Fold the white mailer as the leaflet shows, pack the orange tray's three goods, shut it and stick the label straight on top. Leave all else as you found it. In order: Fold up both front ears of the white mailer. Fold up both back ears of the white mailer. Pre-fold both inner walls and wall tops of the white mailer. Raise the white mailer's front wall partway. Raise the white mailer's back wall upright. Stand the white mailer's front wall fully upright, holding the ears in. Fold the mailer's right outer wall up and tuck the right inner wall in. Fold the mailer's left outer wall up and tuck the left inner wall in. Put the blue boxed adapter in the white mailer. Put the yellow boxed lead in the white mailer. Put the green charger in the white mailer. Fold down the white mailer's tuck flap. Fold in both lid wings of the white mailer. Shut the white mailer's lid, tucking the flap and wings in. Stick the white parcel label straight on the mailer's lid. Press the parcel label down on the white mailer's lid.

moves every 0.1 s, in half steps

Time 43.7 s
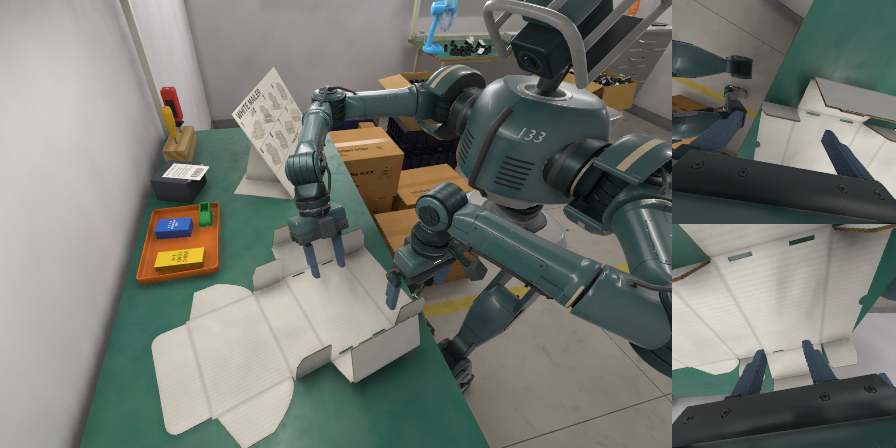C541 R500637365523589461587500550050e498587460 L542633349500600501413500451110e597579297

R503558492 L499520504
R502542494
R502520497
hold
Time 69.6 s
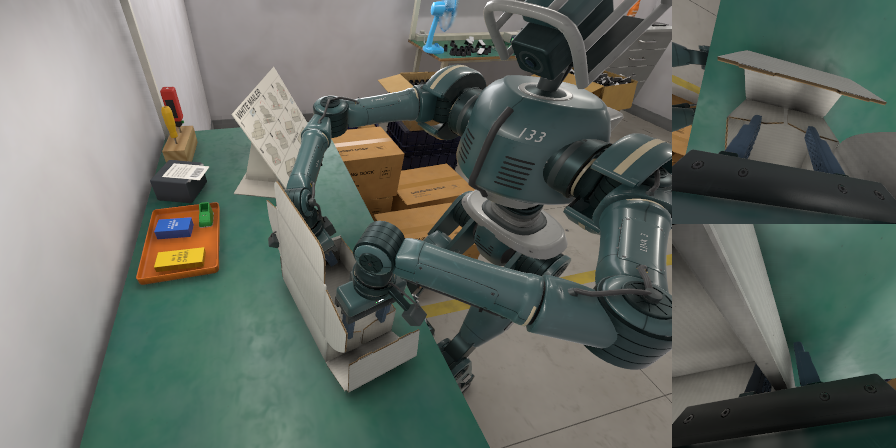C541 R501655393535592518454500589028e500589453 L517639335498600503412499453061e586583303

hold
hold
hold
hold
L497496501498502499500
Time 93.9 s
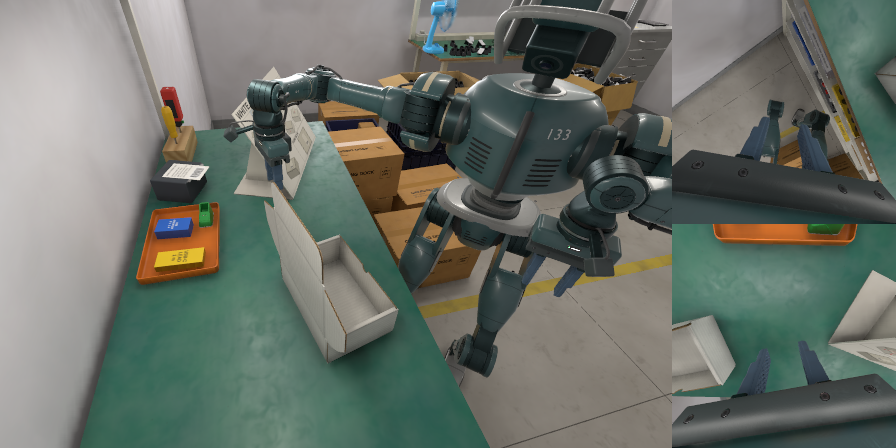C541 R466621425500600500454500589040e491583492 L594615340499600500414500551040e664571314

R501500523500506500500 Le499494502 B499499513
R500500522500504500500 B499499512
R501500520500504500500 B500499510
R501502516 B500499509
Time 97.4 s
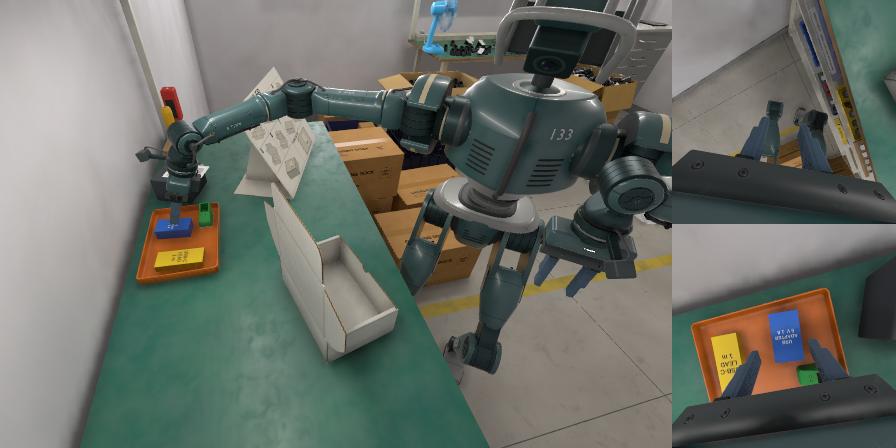C541 R400642419467594493480500598067e479583465 L599615340499600500411500546040e670571318

R491528503500514500500e496498485
R486536503500512500500e495502479
R483548500e493508471
R481552499500502500500
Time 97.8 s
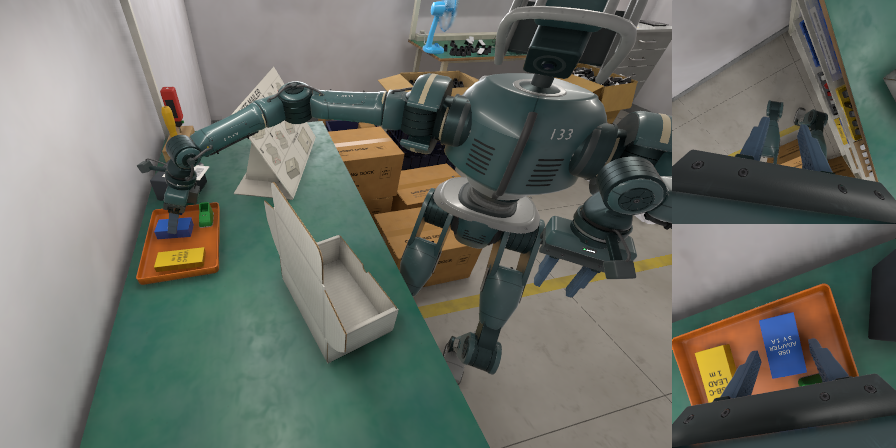C541 R397652419466594495487500599067e478584460 L599615340499600500411500546040e670571318

R487538498
R494520498
hold
hold
R500500500500500500497
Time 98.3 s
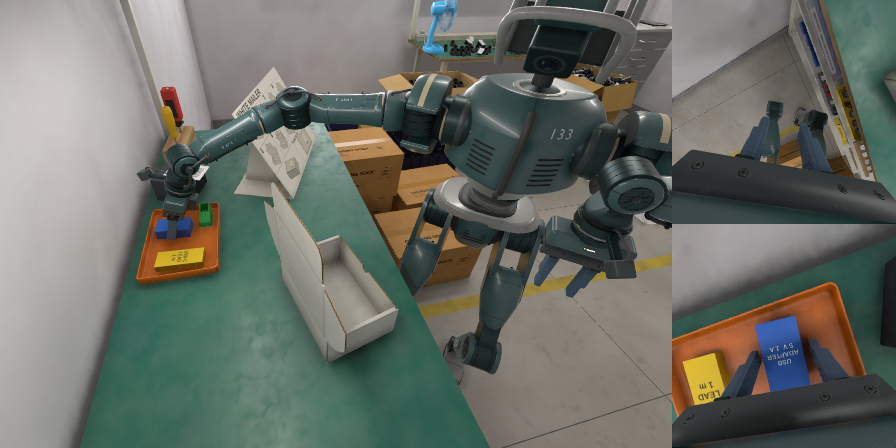C541 R395655419466594495487500599067e477585457 L599615340499600500411500546040e670571318

hold
hold
R500500500500500500497
hold
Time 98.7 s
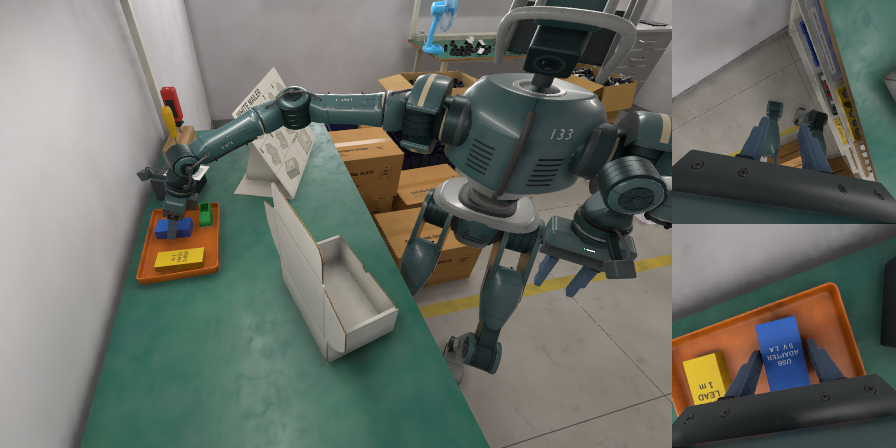C541 R395656419466594495487500599061e477585456 L599615340499600500411500546040e670571318

R500500500500500500497
hold
R500500500500500500497
hold
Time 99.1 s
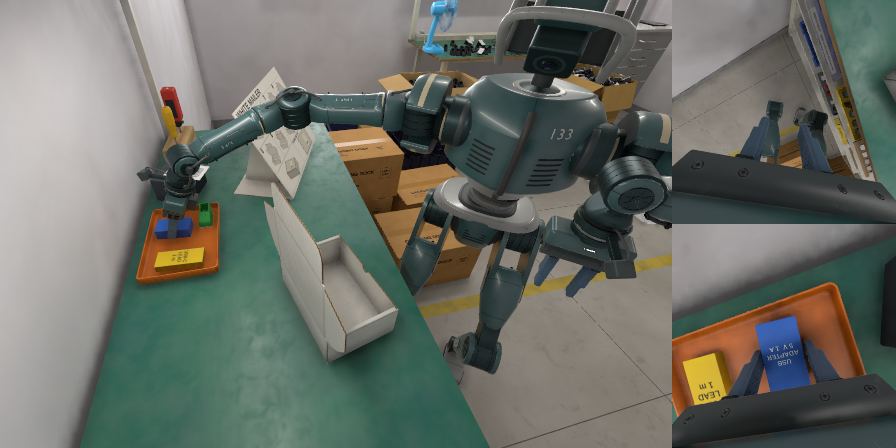C541 R395656419466594495487500599055e477585456 L599615340499600500411500546040e670571318

R500500500500500500497
hold
R500500500500500500497
hold
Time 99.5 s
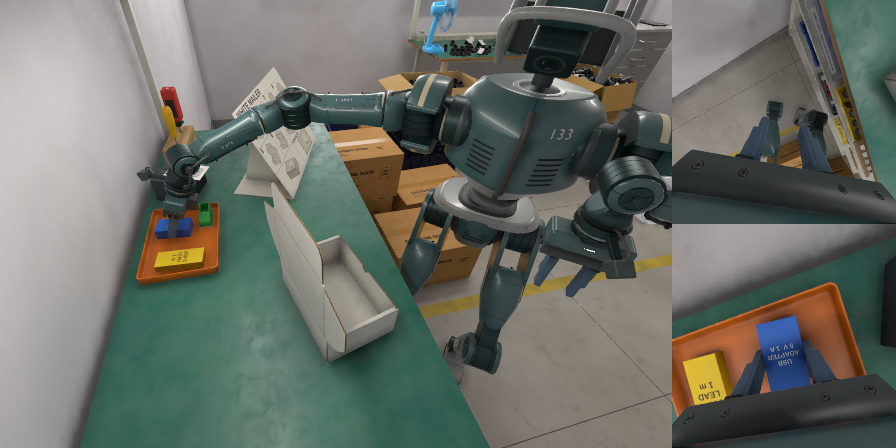C541 R395656419466594495487500599050e477585456 L599615340499600500411500546040e670571318

R500500500500500500497
hold
hold
R500500500500500500497
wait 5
R503476502
R510450502
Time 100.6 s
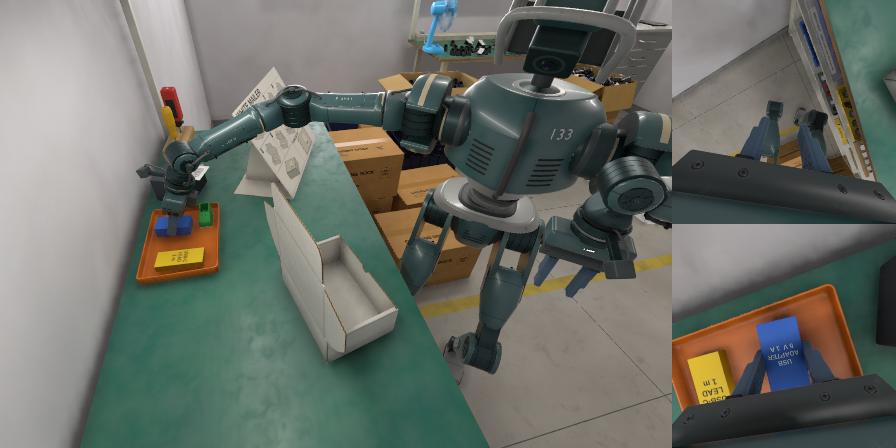C541 R396652419466594495487500599049e477585458 L599615340500600500411500546040e670571318

R518424503
R528410502
R546410497
R562420494
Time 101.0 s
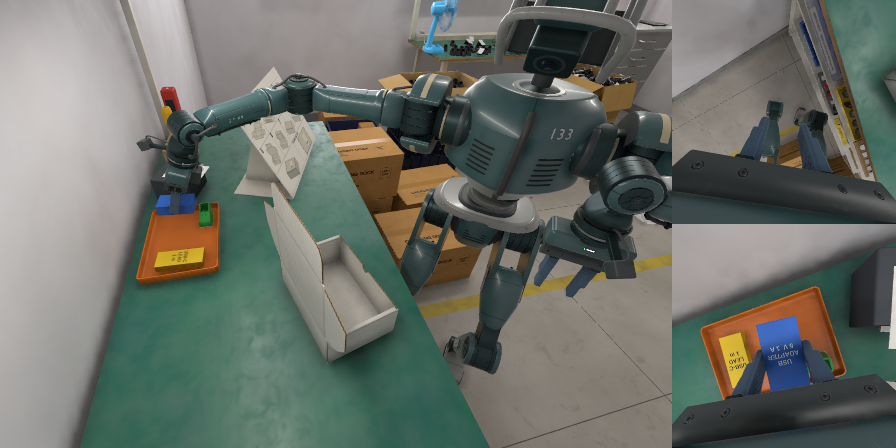C541 R404633418466594495487500599049e479581468 L599615340500600500411500546040e670571318

R578436489500498500500
R588448485501494498500
R595454483501494498500
R596458481500494500500
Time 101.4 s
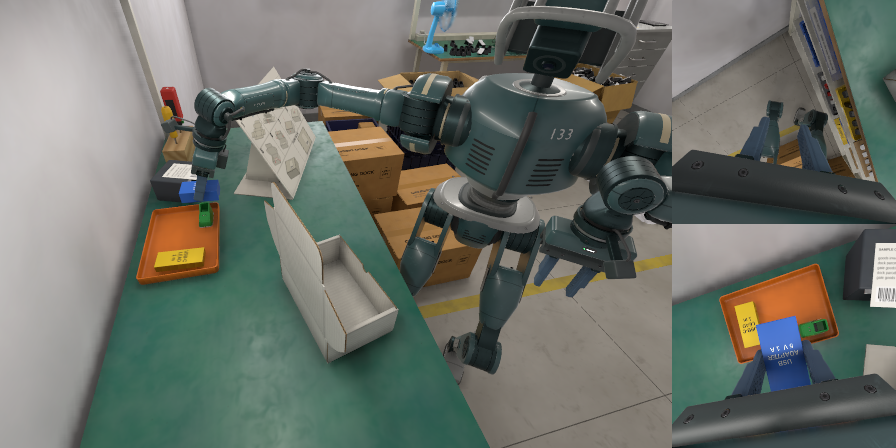C541 R424621415466594494484500599049e483581478 L599615340500600500411500546040e670571318

R597462482501492498500
R597462482501490498500
R596462481499490497500
R599462481499490497500
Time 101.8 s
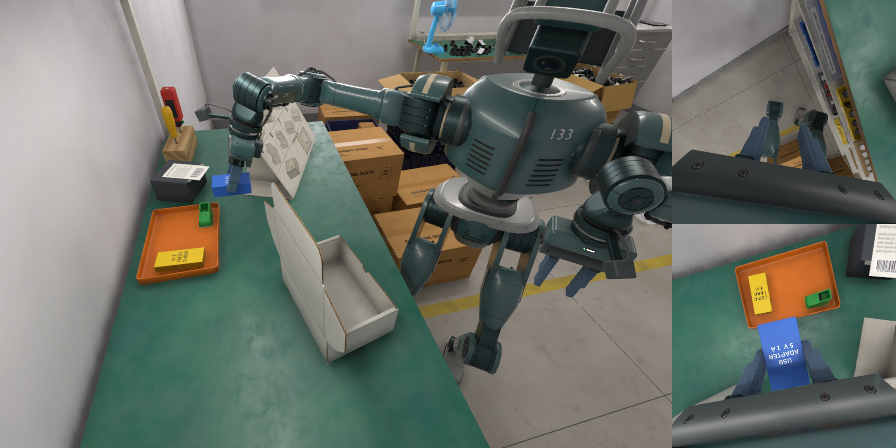C541 R445612411466594492477500597049e486582483 L599615340500600500411500546040e670571318

R599462481501490498500
R597460482501490498500
R597460482499490497500
R597462480499490497500
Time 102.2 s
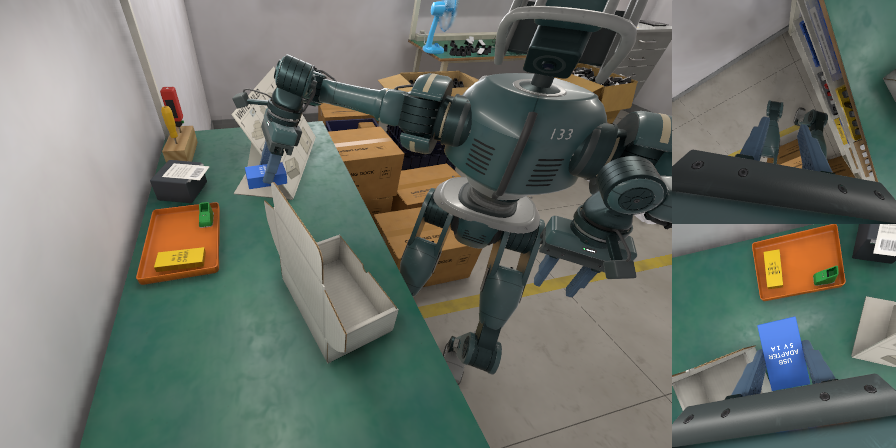C541 R466603408466594489470500595049e486581482 L599615340500600500411500546040e670571318

R598466475501490498500
R599472469501488498500
R594490456501488498500
R585510440502490497500e477468428
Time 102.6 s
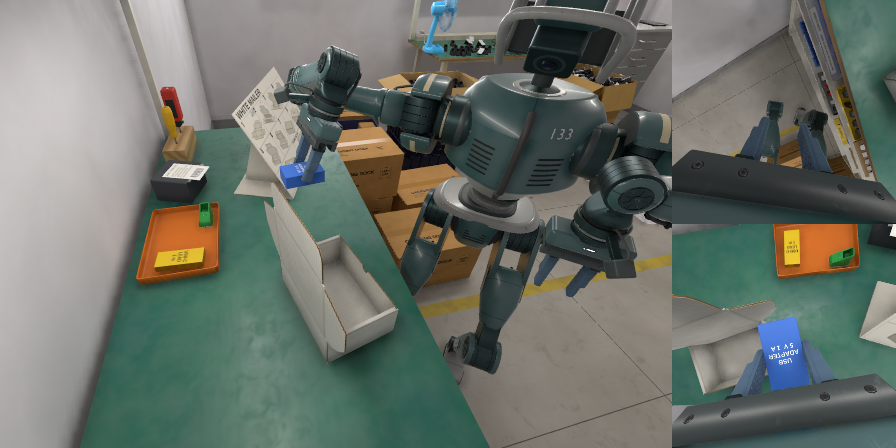C541 R486599399467594487463500593049e481578473 L599615340500600500411500546040e670571318

R570530427502492497500e479464422
R555544421501492498500
R546556420499490497500
R541558419498492499500
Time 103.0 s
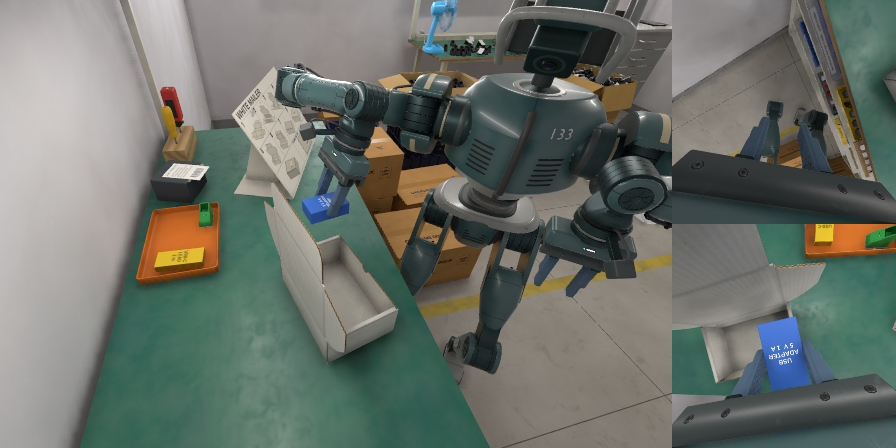C541 R498609382469594486457500590049e477572455 L599615340500600500411500546040e670571318

R540558418498494499500
R538558417499494497500
R536558416
R534558419500496500500
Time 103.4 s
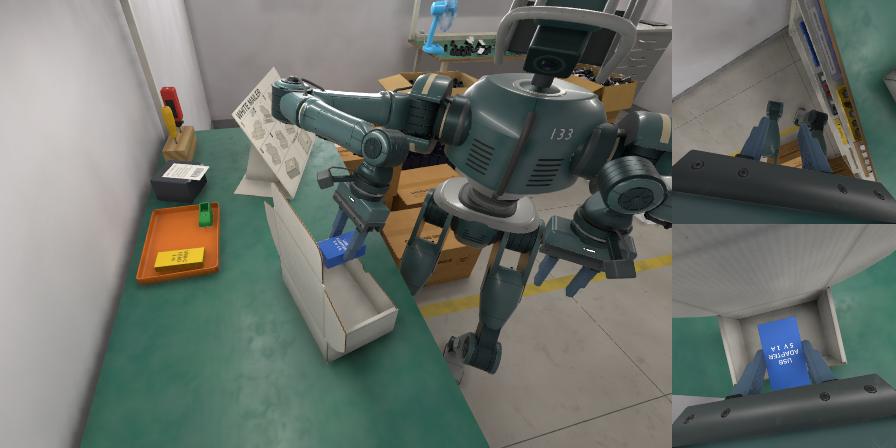C541 R506621364469594485454500589049e478573434 L599615340500600500411500546040e670571318

R531552424
R521544434e517510434
R515536450498500499500e516504453
R509524465e512504469
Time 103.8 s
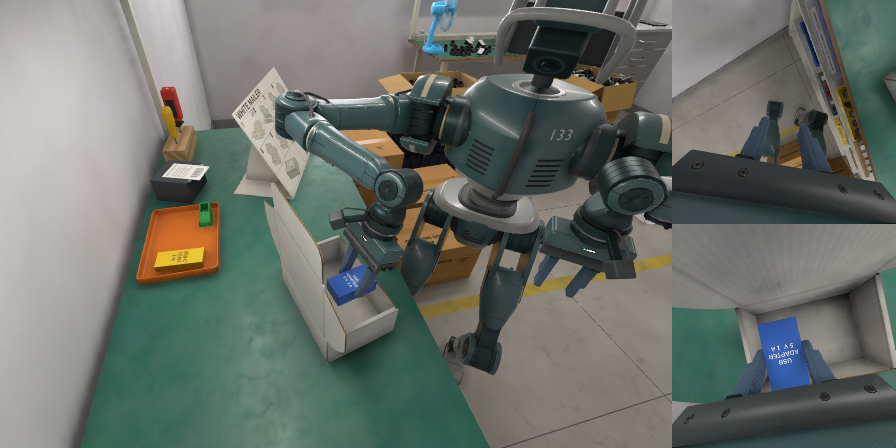C541 R510631351469594484454500589049e481574419 L599615340500600500411500546040e670571318

R505510482e506506485
R502502494
hold
hold
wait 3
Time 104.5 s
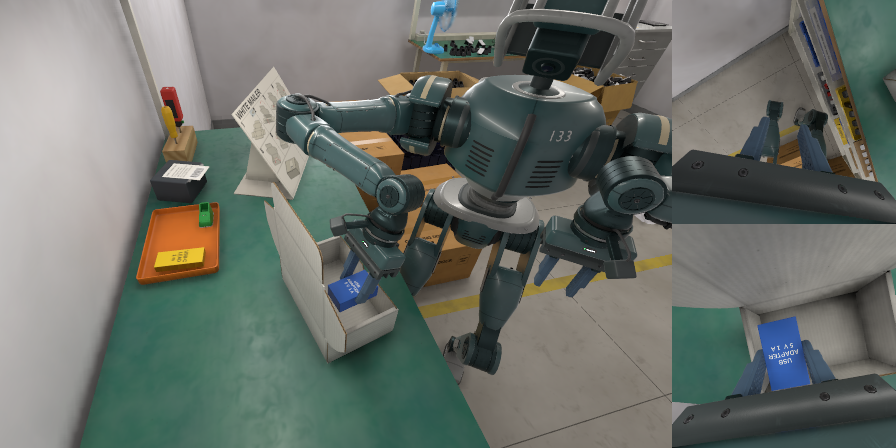C541 R511631350470594484453500589049e482575417 L599615340499600500411500546040e670571318

R498512496
R494528491
R496540492
R499550497
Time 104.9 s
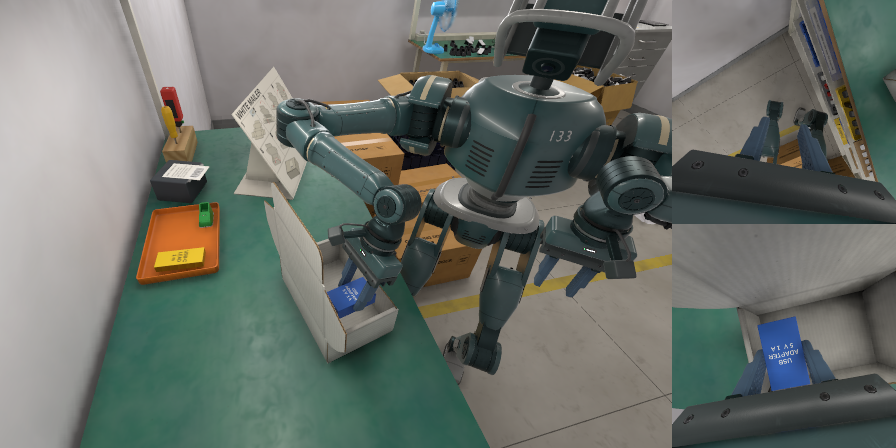C541 R510637348470594484453500589049e482578416 L599615340499600500411500546040e670571318

R500558500
R500560500
R500556500
R500546500
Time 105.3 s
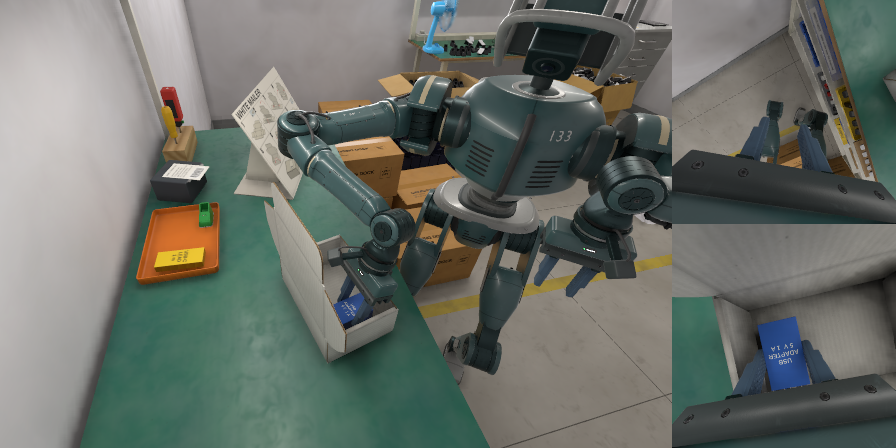C541 R510649348469594484454500589049e482584415 L599615340499600500411500546040e670571318

R502532501
R500520500
R500510500
R500502500500500500509
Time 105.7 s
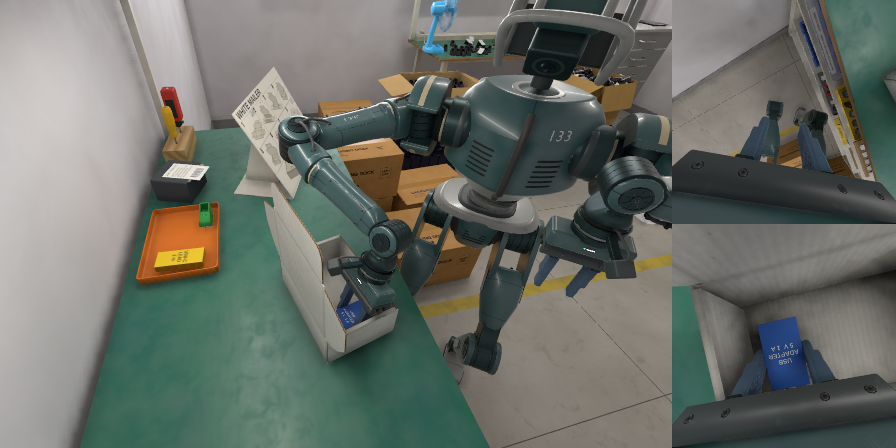C541 R510655348469594484454500589049e483586415 L599615340499600500411500546040e670571318

hold
hold
hold
hold
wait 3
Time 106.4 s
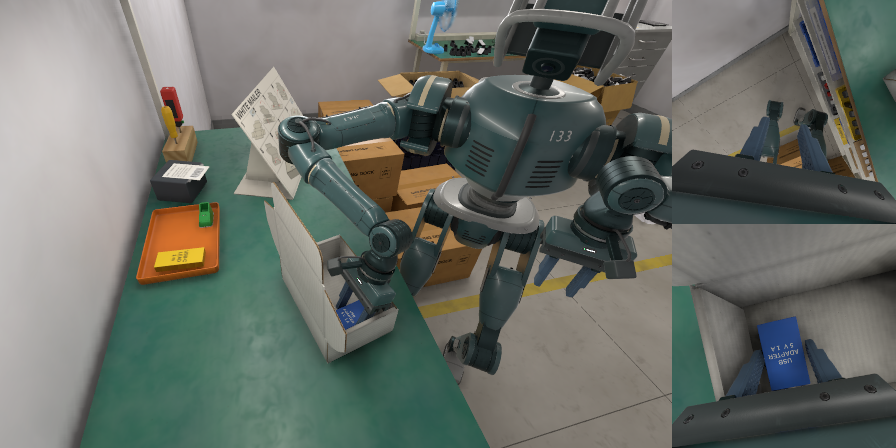C541 R510655348470594484454500589058e483586415 L599615340499600500411500546040e670571318

R500490500
R500476500
R502446501
R503420502
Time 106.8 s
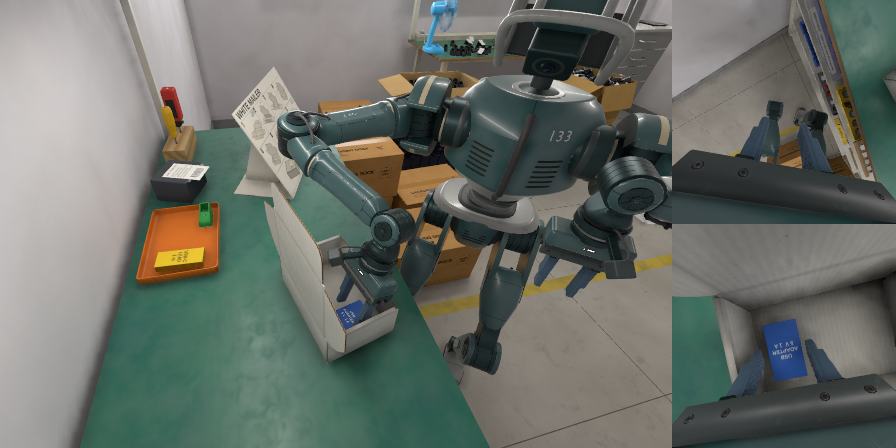C541 R510646348470594484453500588058e482583415 L599615340499600500411500546040e670571318

R501406506
R495404514500500500504
R482416534
R467432555500502500500e483468563
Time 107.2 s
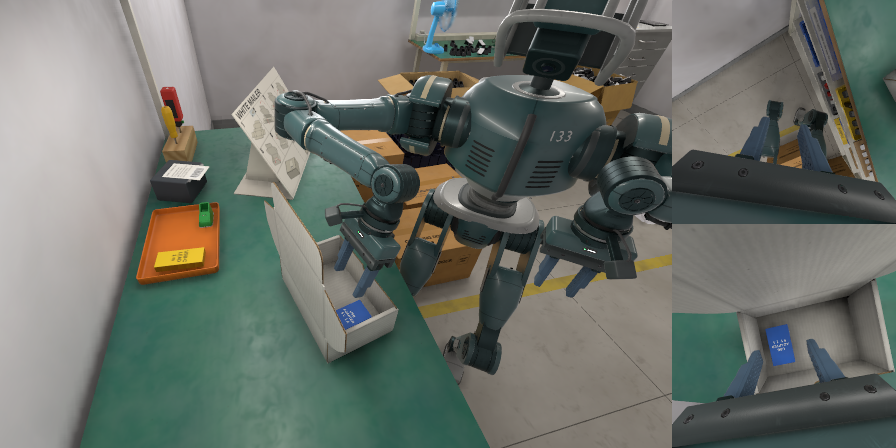C541 R508626354470594484453500588062e481575421 L599615340499600500411500546040e670571318

R456458574501504498500
R450482582501506498500
R445496586502506501500
R445500586502506501500
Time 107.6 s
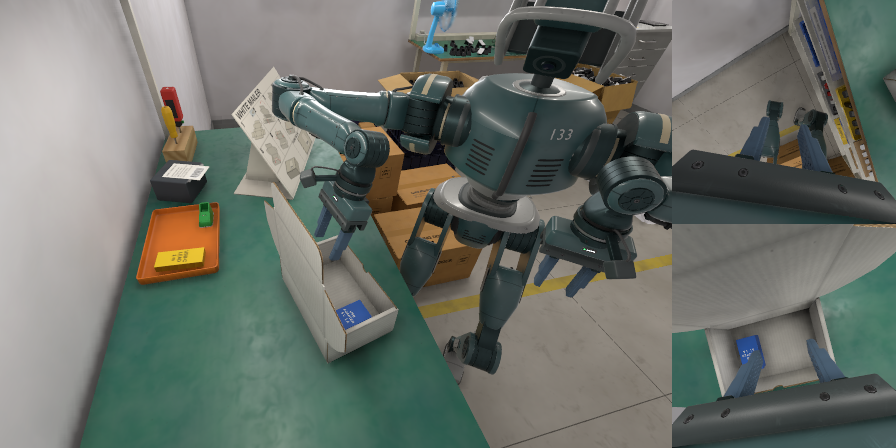C541 R496622372469594485457500590062e477574442 L599615340499600500411500546040e670571318

R445500586500508500500
R445500586500508500500
R444500588500508500500
R445500586500508500500
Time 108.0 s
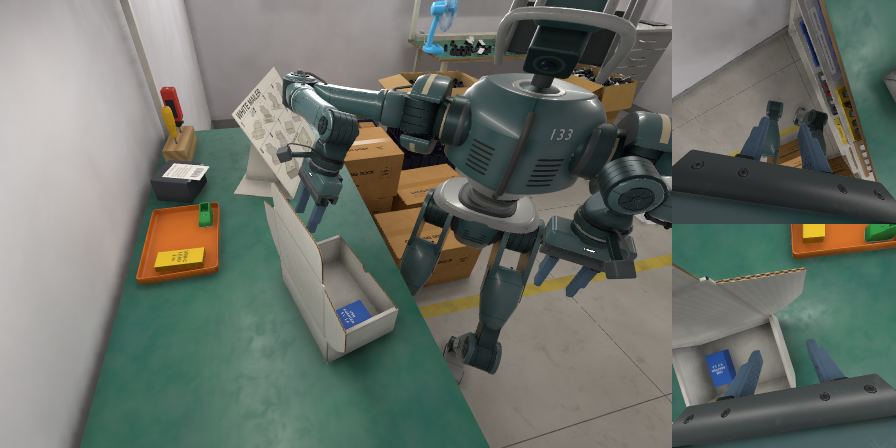C541 R484622392468594486463501593062e479579467 L599615340499600500411500546040e670571318

R447500587502508501500
R445500586502510501500
R444500585500510500500
R438500579500508500500e549526570
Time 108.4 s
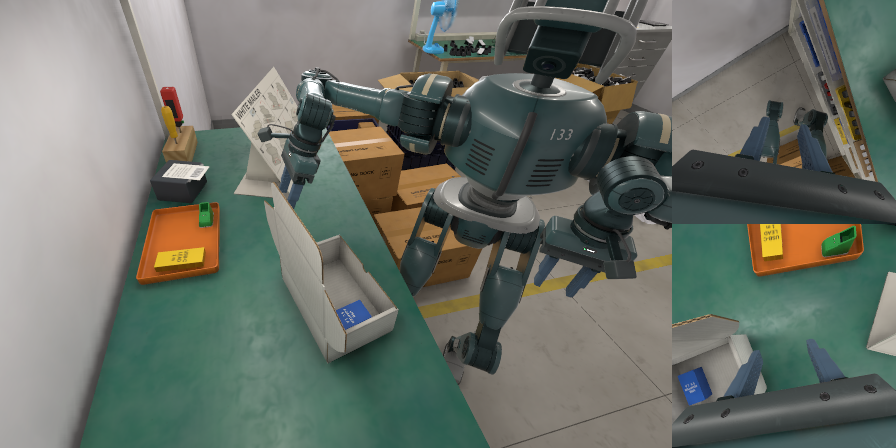C541 R472622411467594489469501595062e489584488 L599615340499600500411500546040e670571318

R425500562500508500500e534522543
R412500539500508500500
R407500504502508501500
R406502474502508501500
